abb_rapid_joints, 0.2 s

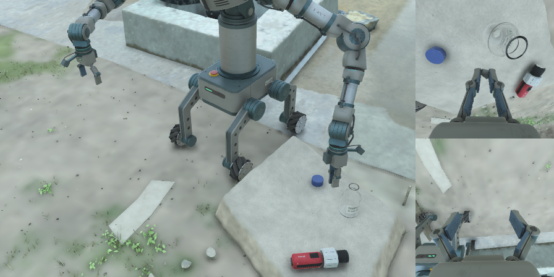R joints 59 57 -42 101 61 -89 31, 528 -368 457, 0 0 -100, 0 -100 0, 96. L joints -18 55 0 77 61 -27 133, 195 622 226, 15 11 -98, 57 80 18, 16. Torso joints 41. Base. Camera 1340 1121 1421, -55 -55 -63, -68 73 -5
T_ROB_R: MoveAbsJ [59.4,57.3,-42.0,101.3,61.5,-89.1,31.3], vmax, fine, tool0;
T_ROB_R: g_MoveTo 96.0;
T_ROB_L: MoveAbsJ [-17.6,54.9,-0.1,76.6,60.9,-27.0,132.9], vmax, fine, tool0;
T_ROB_L: g_MoveTo 16.0;
Set_torso [41.1];
Set_base [0.0,0.0,0.0];

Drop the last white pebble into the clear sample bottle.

T_ROB_R: MoveAbsJ [59.4,57.2,-42.0,101.3,61.4,-89.1,31.4], vmax, fine, tool0;
T_ROB_L: MoveAbsJ [-28.0,55.0,11.0,77.9,80.9,-24.3,131.4], vmax, fine, tool0;
T_ROB_L: g_MoveTo 0.2;
Set_base [0.0,0.2,0.0];
